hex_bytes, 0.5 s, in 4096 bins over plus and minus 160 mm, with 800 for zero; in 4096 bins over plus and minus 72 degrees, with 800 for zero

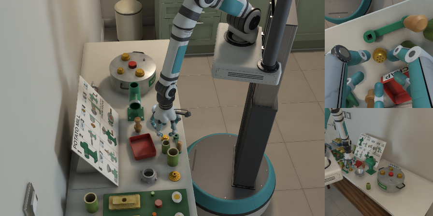R 19 1306 1169, 0 100 0, -92 0 -39, 56, tips 0 -36 147, 34 -11 146, 21 29 146, -21 29 146, -34 -11 147. Base. Camera 1380, 0 71 71, 100 -1 0

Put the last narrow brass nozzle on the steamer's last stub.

82C81A8F48008007E9A4A800800800800800800800800800800800800800800800800800800
